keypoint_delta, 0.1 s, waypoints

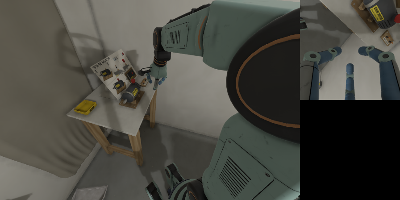R 30 324 483, -9 95 29, 10 -28 96, 42, tips 0 -29 147, 25 14 146, -25 14 146. Base. Head -32 43. Camera 558, 0 68 73, 100 0 0

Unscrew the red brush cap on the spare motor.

R502500500500499504499501496t500500499i500500500m500500500 B540415602 E502500
